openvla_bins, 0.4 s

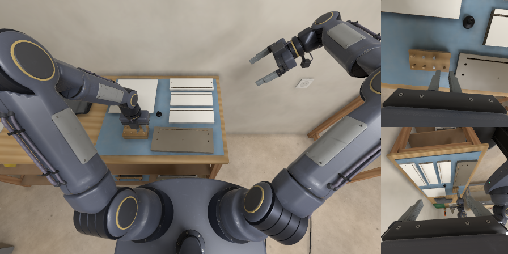R 253 -216 624, -71 35 61, 0 87 -50, 110. L -229 9 756, 0 50 87, 100 0 0, 21. Base. Head 0 60. Camera 747, 0 -50 -87

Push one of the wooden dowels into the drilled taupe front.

128 128 128 128 128 128 255 128 135 142 128 127 127 48 128 128 128 128 128
